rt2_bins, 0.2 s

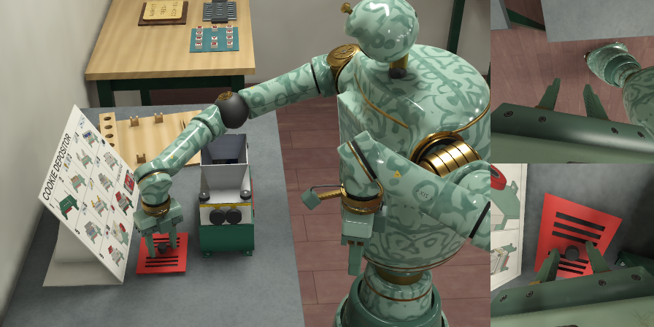R 593 -141 27, -1 1 -100, -97 -26 1, 48. L 312 348 327, -1 1 -100, -52 -85 0, 42. Base. Camera 733 1142 1125, -23 -80 -56, -96 29 -2

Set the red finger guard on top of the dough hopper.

0 128 128 127 128 128 128 144 128 128 128 128 128 128 157 128 128 128
